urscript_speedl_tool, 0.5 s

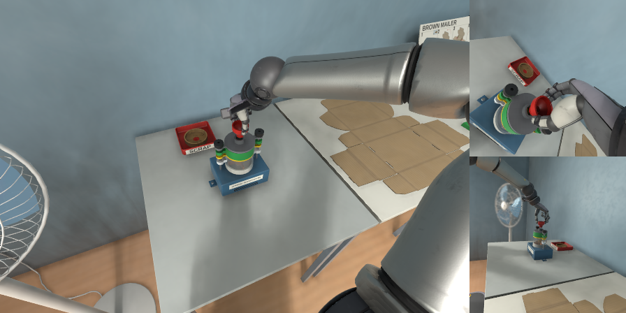R 13 369 443, 0 100 0, -38 0 93, 36, tips 13 14 105, 20 62 105, 4 62 105, -8 36 46. Base. Head -22 48. Camera 580, 0 74 67, 100 0 0

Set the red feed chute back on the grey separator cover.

speedl(in_tool([0.001, 0.003, 0.025, 0.00, 0.00, 0.02]), a=5)
rq_move(189)
set_thumb([0.000, 0.000, 0.000])
set_index([0.000, 0.000, 0.000])
set_middle([0.000, 0.000, 0.000])
set_ring([0.000, 0.000, 0.000])
set_base([0.000, 0.000, 0.000])
set_head([0.00, 0.00])
